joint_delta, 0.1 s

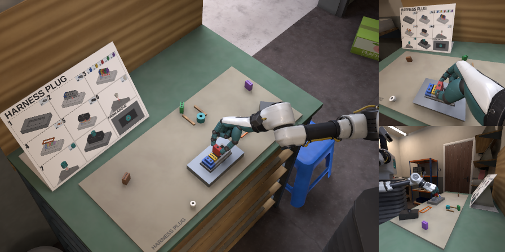R joints -9 40 115 16 -51 82, 482 -372 99, 48 42 -77, 69 -72 4, 13, tips 15 26 124, 15 64 125, 6 45 62, -10 43 56, -22 42 51. Torso joints 398. Base. Camera 589 401 1247, -1 -60 -80, -100 1 1

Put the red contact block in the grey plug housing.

R501490492496506493487t502520494i503480493m500500500r500500500l501499500 B500500500
